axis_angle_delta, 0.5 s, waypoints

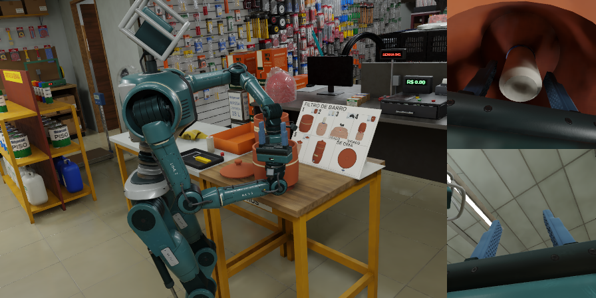R 420 -170 333, -1 1 100, 85 -53 1, 66. L 457 92 111, 0 0 -100, -3 -100 0, 74. Base. Camera 288 -1309 643, -3 95 -31, 99 -1 -11

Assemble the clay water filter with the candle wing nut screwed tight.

right position: 0.0 0.0 0.0; rotation: -0.01 0.10 0.99 0.5
left position: 0.0 0.0 0.0; gripper: 4.3
base: 0.0 0.0 0.0
